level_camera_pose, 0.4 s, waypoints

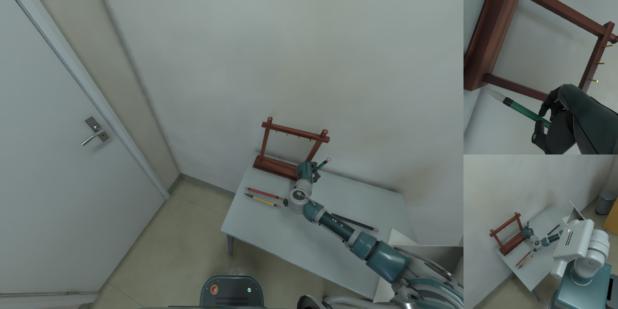R 380 572 409, 91 21 36, -32 -19 93, 2, tips 18 34 106, 19 56 108, 7 45 63, -10 43 56, -22 41 51. Base. Camera 744, 0 75 66, 100 0 0
R595643352591521536468481593002t500500500i500500500m500500500r500500500l500500500 B500500500

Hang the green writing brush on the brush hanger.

R582638355584496555446481582000t501506497i501494497l501499501
